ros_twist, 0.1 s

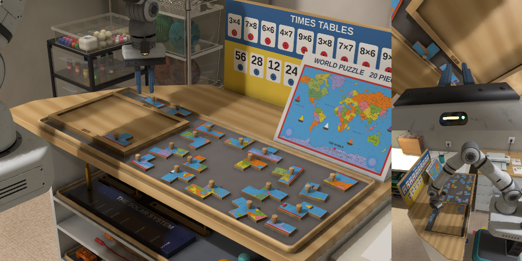R 582 106 77, -1 0 -100, -85 53 1, 22. Base. Camera -355 -1034 667, 63 64 -44, 71 -71 0

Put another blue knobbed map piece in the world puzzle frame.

twist: {linear: {x: 0.124, y: 0.069, z: -0.026}, angular: {x: -0.01, y: -0.04, z: -0.38}}
gripper: {position: 0.022}
cmd_vel: {linear: {x: 0.000, y: 0.000}, angular: {z: 0.00}}
